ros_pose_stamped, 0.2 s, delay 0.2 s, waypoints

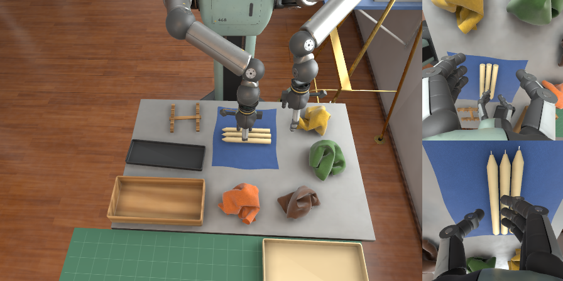R 575 44 853, -1 0 -100, -100 2 1, 28, tips 0 -24 145, 23 22 147, 0 22 147, -23 23 147. L 556 214 939, 1 0 -100, 100 0 1, 87, tips 0 52 146, 23 -53 147, 0 -53 147, -23 -53 147. Base. Camera 1269 -16 1870, -54 -6 -84, -5 100 -4
right_pose: {position: {x: 0.5754, y: 0.0442, z: 0.8529}, orientation: {x: 0.701, y: -0.713, z: -0.001, w: 0.004}}
right_gripper: {position: 0.0284}
right_thumb: {thumb_x: 0.0000, thumb_y: -0.0238, thumb_z: 0.1446}
right_index: {index_x: 0.0230, index_y: 0.0222, index_z: 0.1467}
right_middle: {middle_x: 0.0000, middle_y: 0.0223, middle_z: 0.1469}
right_ring: {ring_x: -0.0230, ring_y: 0.0225, ring_z: 0.1467}
left_pose: {position: {x: 0.5556, y: 0.2138, z: 0.9394}, orientation: {x: 0.707, y: 0.707, z: 0.004, w: 0.001}}
left_gripper: {position: 0.0867}
left_thumb: {thumb_x: 0.0000, thumb_y: 0.0515, thumb_z: 0.1456}
left_index: {index_x: 0.0230, index_y: -0.0528, index_z: 0.1469}
left_middle: {middle_x: 0.0000, middle_y: -0.0528, middle_z: 0.1469}
left_ring: {ring_x: -0.0230, ring_y: -0.0528, ring_z: 0.1469}
base: {forward: 0.0000, left: 0.0000, turn_left: 0.000}

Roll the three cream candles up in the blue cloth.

right_pose: {position: {x: 0.5994, y: 0.0292, z: 0.8531}, orientation: {x: 0.702, y: -0.713, z: 0.000, w: 0.006}}
right_gripper: {position: 0.0299}
right_thumb: {thumb_x: 0.0000, thumb_y: -0.0249, thumb_z: 0.1446}
right_index: {index_x: 0.0230, index_y: 0.0223, index_z: 0.1466}
right_middle: {middle_x: 0.0000, middle_y: 0.0224, middle_z: 0.1468}
right_ring: {ring_x: -0.0230, ring_y: 0.0224, ring_z: 0.1466}
left_pose: {position: {x: 0.5873, y: 0.1916, z: 0.9197}, orientation: {x: 0.709, y: 0.705, z: 0.001, w: 0.002}}
left_gripper: {position: 0.0705}
left_thumb: {thumb_x: 0.0000, thumb_y: 0.0425, thumb_z: 0.1456}
left_index: {index_x: 0.0230, index_y: -0.0454, index_z: 0.1469}
left_middle: {middle_x: 0.0000, middle_y: -0.0454, middle_z: 0.1469}
left_ring: {ring_x: -0.0230, ring_y: -0.0454, ring_z: 0.1469}
base: {forward: 0.0003, left: 0.0006, turn_left: 0.000}
